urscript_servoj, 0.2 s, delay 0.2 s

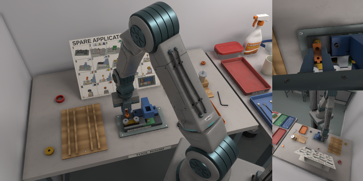R joints 19 32 -9 123 11 26 14, 435 -185 870, 0 0 -100, -78 -63 0, 15. Torso joints 538. Base. Camera 102 371 1677, 31 -62 -72, -90 -43 -2
servoj([0.3232, 0.5578, -0.1611, 2.1384, 0.1982, 0.4574, 0.2498])
rq_move(221)
set_torso([0.538])
set_base([0.000, 0.000, 0.0000])

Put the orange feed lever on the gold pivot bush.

servoj([0.3348, 0.5969, -0.1471, 2.1377, 0.2093, 0.4180, 0.2391])
rq_move(254)
set_base([0.000, 0.000, 0.0001])
